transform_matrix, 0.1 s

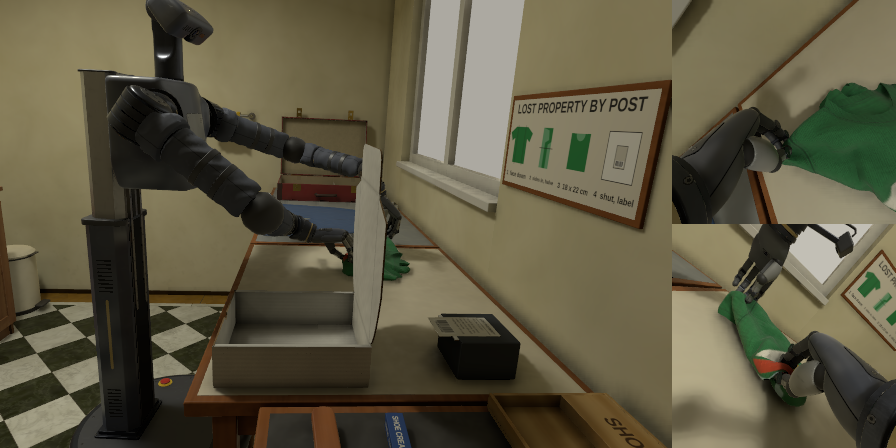R 544 79 33, 53 4 -85, 84 6 53, 1, tips 17 43 123, 21 59 126, 4 58 126, -13 52 122, -28 54 109. L 661 213 73, -22 -1 -98, -97 -7 22, 0, tips 16 -46 122, 22 -59 126, 4 -56 124, -12 -51 121, -28 -53 110. Base. Camera 495 -1186 442, 0 97 -23, 100 1 5
right matrix: -0.066 0.845 0.531 0.544 0.998 0.055 0.036 0.079 0.001 0.532 -0.847 0.033; gripper: 0.001; thumb: 0.017 0.043 0.123; index: 0.021 0.059 0.126; middle: 0.004 0.058 0.126; ring: -0.013 0.052 0.122; little: -0.028 0.054 0.109
left matrix: 0.073 -0.974 -0.215 0.661 -0.997 -0.072 -0.014 0.213 -0.002 0.216 -0.976 0.073; gripper: 0.000; thumb: 0.016 -0.046 0.122; index: 0.022 -0.059 0.126; middle: 0.004 -0.056 0.124; ring: -0.012 -0.051 0.121; little: -0.028 -0.053 0.110
base: 0.000 0.000 0.000

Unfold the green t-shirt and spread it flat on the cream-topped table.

right matrix: -0.066 0.845 0.531 0.544 0.998 0.055 0.036 0.080 0.001 0.532 -0.847 0.033; gripper: 0.000; thumb: 0.018 0.060 0.115; index: 0.020 0.046 0.121; middle: 0.004 0.051 0.123; ring: -0.013 0.054 0.122; little: -0.028 0.056 0.109
left matrix: 0.072 -0.974 -0.216 0.661 -0.997 -0.071 -0.014 0.213 -0.002 0.217 -0.976 0.073; thumb: 0.018 -0.064 0.112; index: 0.020 -0.042 0.119; middle: 0.005 -0.050 0.122
